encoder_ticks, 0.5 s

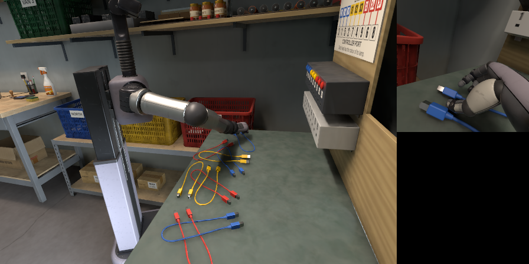R joints 82 38 66 95 -14 25 -31, 586 16 25, 24 64 -73, 96 -2 29, 18, tips 13 17 105, 13 60 106, 5 37 62, -8 34 56. Torso joints 735. Base. Camera 224 -1094 521, 10 92 -39, 99 -14 -7
2980,2481,2795,3124,1891,2330,1690,18,13,17,105,13,60,106,5,37,62,-8,34,56,735,0,0,2048

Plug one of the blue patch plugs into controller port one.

2949,2451,2809,3077,1867,2324,1705,17,11,18,105,13,59,106,4,37,62,-8,34,56,735,0,0,2048
